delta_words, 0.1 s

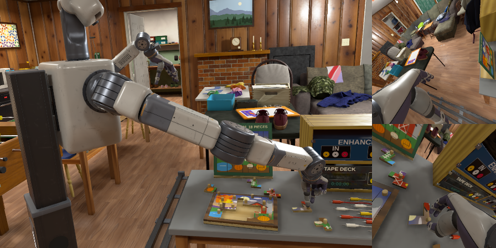R 413 571 1005, 0 100 0, 53 0 85, 18, tips 15 30 125, 23 63 125, 6 63 126, -10 40 66, -21 39 60. L -106 164 1527, 0 100 0, -82 0 -58, 96, tips 15 12 123, 21 -106 124, 4 -106 125, -13 -107 122, -28 -104 102. Base. Camera 611, -1 25 97, 100 6 0

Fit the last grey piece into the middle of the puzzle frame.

R down 10 close 1t500503500i500498500m500497500r500500500l500500500 B500500500
